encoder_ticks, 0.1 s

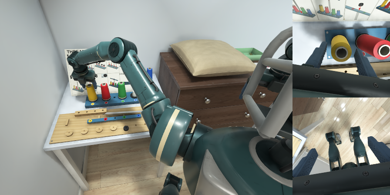R joints 123 19 -87 100 -57 97 -97, 352 -21 1063, 0 0 -100, 0 -100 0, 110. L joints 139 50 106 61 47 61 -74, 222 782 887, 24 11 -97, 43 -90 0, 60. Torso joints 283. Base. Camera -216 168 1417, 66 35 -66, 50 -87 4
3447,2269,1054,3182,1401,3156,948,110,3635,2614,3250,2748,2582,2741,1201,60,283,0,0,2048

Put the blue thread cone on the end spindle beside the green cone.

3446,2268,1054,3181,1401,3156,947,110,3655,2567,3217,2745,2581,2786,1234,60,283,0,0,2048
